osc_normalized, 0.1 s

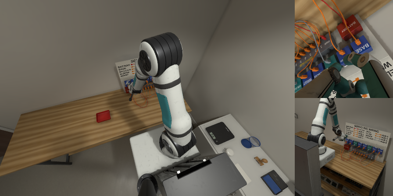R 610 90 241, 66 0 -75, 75 0 66, 35, tips 0 28 100, 12 -4 147, 16 19 107, -16 18 107, -12 -3 146. Camera 10 164 949, 53 -19 -83, -33 -95 0

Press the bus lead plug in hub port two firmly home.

[-0.069, -0.020, 0.005, 0.000, 0.001, -0.014, 0.56, 0.000, 0.000, 0.000, 0.000, 0.000, 0.000, 0.000, 0.000, 0.000, 0.000, 0.000, 0.000, 0.000, 0.000, 0.000]
